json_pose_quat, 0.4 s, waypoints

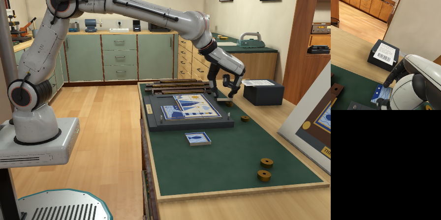R 772 -74 48, 2 19 -98, 99 -11 0, 18, tips 21 39 176, 21 94 178, 9 62 95, -14 58 85, -30 57 76. Base. Camera 428 -999 346, 12 93 -36, 99 -13 1
{"arm": {"position": [0.772, -0.074, 0.048], "rotation": [0.063, -0.740, -0.666, -0.073], "gripper": 0.018, "thumb": [0.021, 0.039, 0.176], "index": [0.021, 0.094, 0.178], "middle": [0.009, 0.062, 0.095], "ring": [-0.014, 0.058, 0.085], "little": [-0.030, 0.057, 0.076]}, "base": [0.000, 0.000, 0.000]}

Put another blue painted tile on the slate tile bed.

{"arm": {"position": [0.772, -0.075, 0.079], "rotation": [0.110, -0.732, -0.661, -0.122], "gripper": 0.003, "thumb": [0.024, 0.067, 0.167], "index": [0.025, 0.066, 0.169], "middle": [0.009, 0.062, 0.090], "ring": [-0.015, 0.060, 0.080], "little": [-0.030, 0.059, 0.073]}}
